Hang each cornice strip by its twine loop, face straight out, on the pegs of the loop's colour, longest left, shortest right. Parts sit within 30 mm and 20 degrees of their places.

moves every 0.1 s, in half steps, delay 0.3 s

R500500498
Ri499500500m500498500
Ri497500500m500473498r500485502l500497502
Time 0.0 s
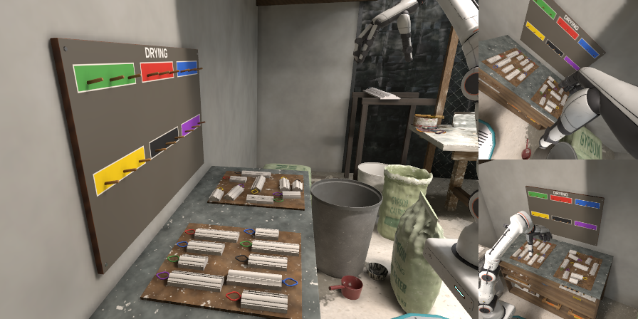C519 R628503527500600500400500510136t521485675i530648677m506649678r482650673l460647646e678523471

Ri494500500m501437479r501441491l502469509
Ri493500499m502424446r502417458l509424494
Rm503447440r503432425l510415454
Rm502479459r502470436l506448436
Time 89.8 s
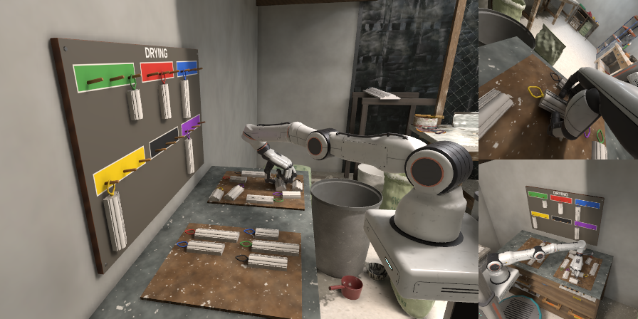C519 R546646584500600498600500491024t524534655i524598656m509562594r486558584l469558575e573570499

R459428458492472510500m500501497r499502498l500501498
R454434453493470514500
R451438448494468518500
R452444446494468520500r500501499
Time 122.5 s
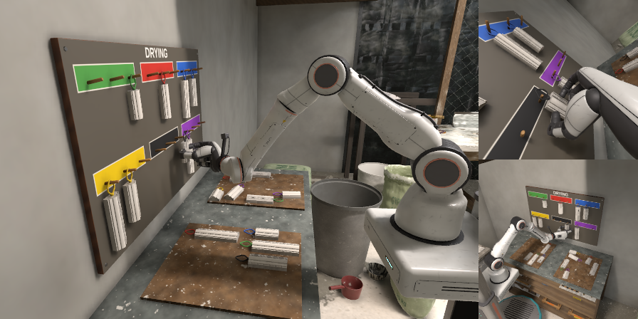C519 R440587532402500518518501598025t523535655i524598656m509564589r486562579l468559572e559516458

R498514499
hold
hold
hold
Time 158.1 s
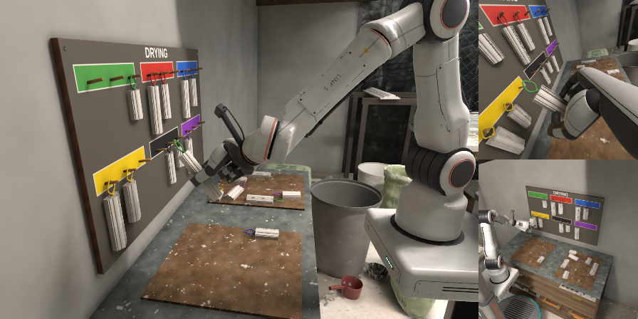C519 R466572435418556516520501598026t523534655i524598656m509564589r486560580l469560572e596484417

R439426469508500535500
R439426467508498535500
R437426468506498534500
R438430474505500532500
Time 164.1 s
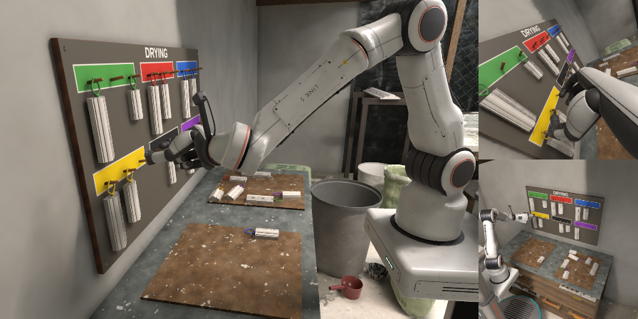C519 R450560429408536517518500598032t522529660i522604662m509562605r486558594l470555585e587488414

R571564530493502461500
R568564527493502463500
R566564525491502463500
R568566527491502461500
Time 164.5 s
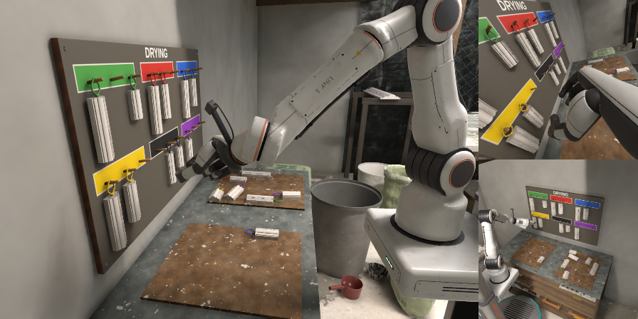C519 R465576435422560514518500598032t522529660i522604662m509562605r486558594l470555585e595485418

R566564525493500463500
R567564523493500463500
R567566521493502461500
R563564522493502461500
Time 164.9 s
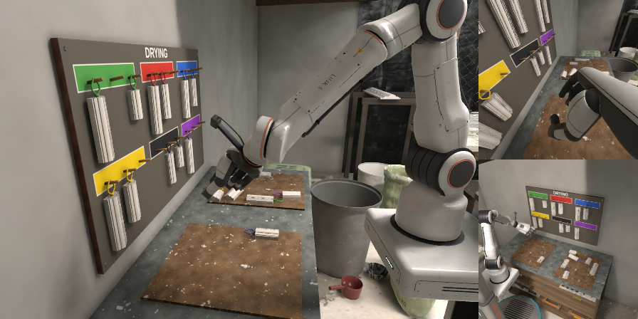C519 R480591441440580511519500598032t522529660i522604662m509562605r486558594l470555585e598484420

R562568520493500463500
R564568520493500463500
R562568518493502463500
R559570517494502465500
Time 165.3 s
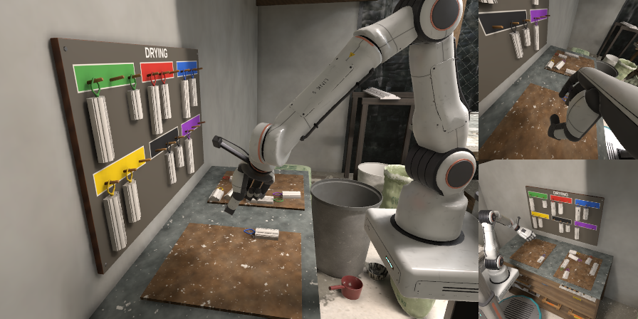C519 R495607445465593507519500598032t522529660i522604662m509562605r486558594l470555585e595484421

R555572514492500467500
R546570512493500471500
R530556507497500480500
R517542504500500490500
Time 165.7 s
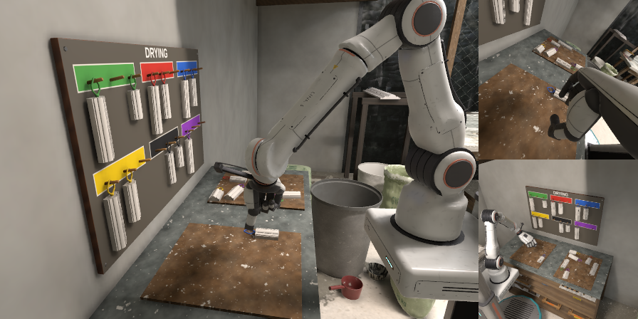C519 R509623448490600502519500598032t522529660i522604662m509562605r486558594l470555585e587488422

R509522502499500496500
hold
hold
hold
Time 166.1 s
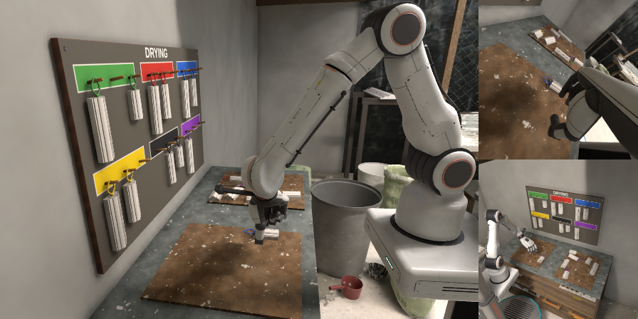C519 R514633449500600500519500598032t522529660i522604662m509562605r486558594l470555585e580491422

hold
R500498500
hold
hold
R502500500
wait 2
B499496500
B498484500
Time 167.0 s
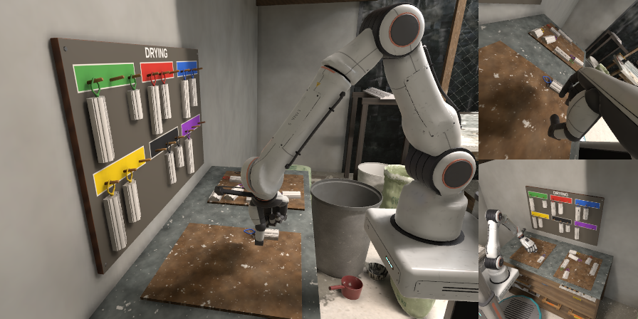C519 R514633449500600500519500598032t522529660i522604662m509562605r486558594l470555585e580491422

B496468500
B495455501
B494449501
B494451500
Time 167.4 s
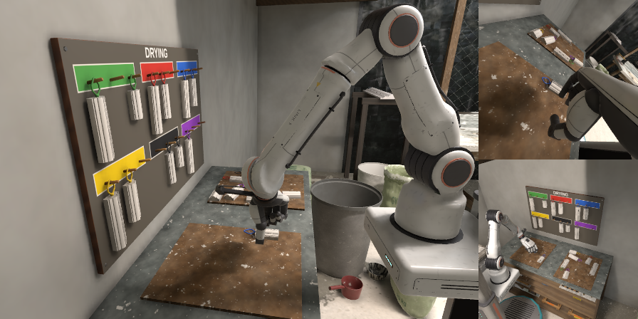C519 R515633455500600501519499598032t522529660i522604662m509562605r486558594l470555585e581491428

B495461500
B497476500
hold
hold
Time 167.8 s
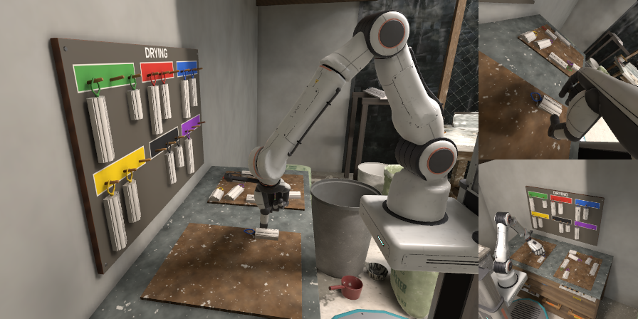C519 R520633476500600500519500598032t522529660i522604662m509562605r486558594l470555585e586491448

hold
hold
hold
hold
